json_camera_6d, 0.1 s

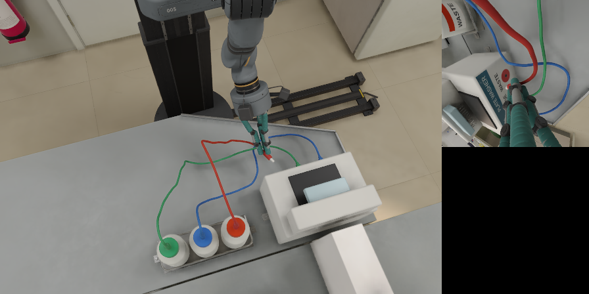R 127 6 975, 28 80 53, -63 -26 73, 10. Base. Camera 1023, -1 -38 -92
{"arm": {"position": [0.127, 0.006, 0.975], "rotation": [-0.721, 0.542, -0.431, -0.634, -0.263, 0.728], "gripper": 0.010}, "base": [0.000, 0.000, 0.000]}

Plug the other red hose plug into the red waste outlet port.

{"arm": {"position": [0.138, 0.015, 0.998], "rotation": [-0.860, 0.422, -0.287, -0.455, -0.381, 0.805], "gripper": 0.000}, "base": [0.000, 0.000, 0.000]}
